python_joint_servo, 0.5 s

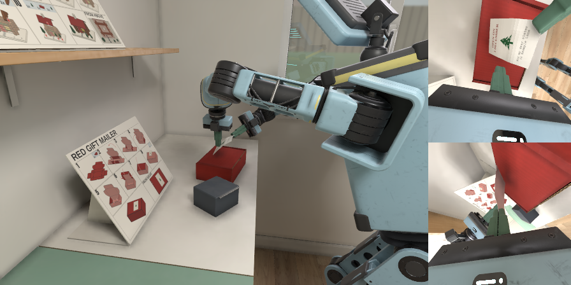R joints 110 36 -114 89 7 20 12, 580 -38 163, 26 90 -36, -53 -18 -83, 0. L joints 124 15 -117 73 -67 62 -22, 590 66 148, 6 -16 -99, -95 -31 0, 0. Torso joints 449. Base. Camera -56 930 535, 58 -74 -34, -79 -62 2
right.servo_j([1.925, 0.636, -1.992, 1.549, 0.116, 0.351, 0.205])
right.gripper.move(0.000)
left.servo_j([2.157, 0.264, -2.040, 1.270, -1.175, 1.088, -0.377])
left.gripper.move(0.000)
torso.move(0.449)
base.move(0.000, 0.000, 0.000)

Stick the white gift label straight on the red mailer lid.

right.servo_j([1.720, 0.683, -1.837, 1.563, 0.150, 0.303, 0.097])
left.servo_j([2.115, 0.167, -2.022, 1.149, -1.168, 1.103, -0.388])
